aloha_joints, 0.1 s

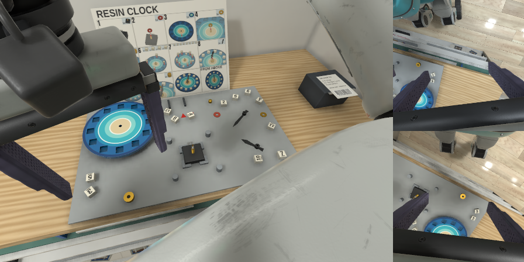R joints 111 16 -80 111 -65 97 -81, 304 -10 242, 0 0 -100, 0 100 0, 128. L joints 5 118 32 125 -43 94 -129, 278 280 309, 4 -11 -99, -7 99 -11, 128. Torso joints 371. Base. Head -32 52. Camera 134 -40 483, 52 -32 -79, -53 -85 0
[0.081, 2.064, 0.560, 2.182, -0.747, 1.635, -2.260, 1.00, 1.939, 0.275, -1.395, 1.942, -1.137, 1.686, -1.417, 1.00, 0.371, 0.000, 0.000, 0.000, -0.557, 0.908]

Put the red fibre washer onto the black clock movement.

[0.149, 1.991, 0.465, 2.127, -0.773, 1.638, -2.280, 1.00, 1.941, 0.274, -1.395, 1.940, -1.135, 1.687, -1.418, 1.00, 0.370, 0.000, 0.000, 0.000, -0.557, 0.908]
